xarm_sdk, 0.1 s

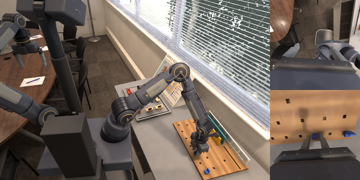R -35 -611 47, 0 0 -100, -99 -15 0, 34. L 276 270 514, 0 0 -100, 0 -100 0, 110. Base. Camera -568 -225 958, 79 -5 -62, -8 -100 -2
right.set_servo_cartesian([-34.7, -610.7, 46.8, -180.0, 0.0, -81.4])
right.set_gripper_position(259)
left.set_servo_cartesian([276.5, 269.5, 513.6, -179.9, 0.1, 0.0])
left.set_gripper_position(850)
base.move(0.0, 0.0, 0.0)

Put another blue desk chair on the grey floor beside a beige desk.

right.set_servo_cartesian([-35.0, -610.5, 39.4, -180.1, -0.2, -81.6])
left.set_servo_cartesian([276.5, 269.4, 513.7, -179.9, 0.0, 0.0])
